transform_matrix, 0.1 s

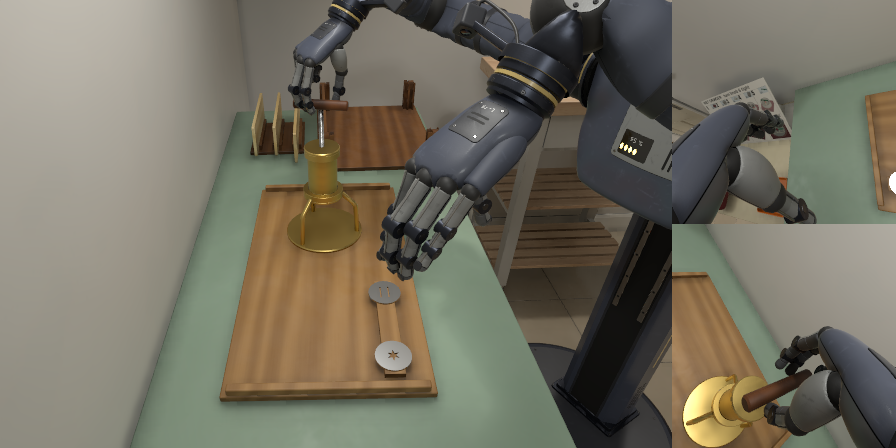R 486 -397 298, 0 0 -100, 100 5 0, 41, tips 15 19 124, 24 75 126, 7 75 126, -10 40 66, -21 39 60. L 608 57 341, 0 0 -100, -100 0 0, 96, tips 15 12 123, 21 -106 124, 4 -106 125, -13 -107 122, -28 -104 102. Base. Camera 881 333 622, -41 -71 -58, -86 51 -1
right matrix: -0.046 0.999 -0.002 0.486 0.999 0.046 -0.001 -0.397 -0.001 -0.002 -1.000 0.298; gripper: 0.041; thumb: 0.015 0.019 0.124; index: 0.024 0.075 0.126; middle: 0.007 0.075 0.126; ring: -0.010 0.040 0.066; little: -0.021 0.039 0.060
left matrix: 0.001 -1.000 -0.001 0.608 -1.000 -0.001 0.000 0.057 0.000 0.001 -1.000 0.341; gripper: 0.096; thumb: 0.015 0.012 0.123; index: 0.021 -0.106 0.124; middle: 0.004 -0.106 0.125; ring: -0.013 -0.107 0.122; little: -0.028 -0.104 0.102
base: 0.000 0.000 0.000

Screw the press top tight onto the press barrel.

right matrix: 0.252 0.968 -0.001 0.488 0.968 -0.252 0.001 -0.397 0.001 -0.001 -1.000 0.298; thumb: 0.015 0.020 0.124; index: 0.024 0.075 0.125; middle: 0.006 0.075 0.126; ring: -0.010 0.040 0.065; little: -0.021 0.039 0.059
left matrix: 0.000 -1.000 0.001 0.608 -1.000 0.000 0.000 0.057 0.000 -0.001 -1.000 0.341
